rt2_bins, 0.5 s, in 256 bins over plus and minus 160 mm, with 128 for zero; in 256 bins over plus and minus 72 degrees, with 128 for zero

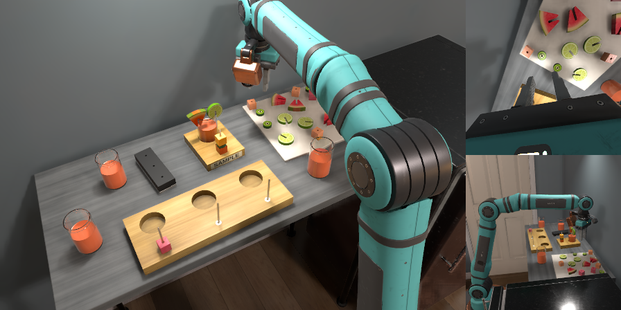R 773 26 1009, -1 1 -100, -62 -78 0, 35. Base. Camera -83 330 1625, 69 -18 -70, -29 -96 -5

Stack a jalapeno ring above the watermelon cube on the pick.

0 132 124 97 128 128 137 174 128 128 128
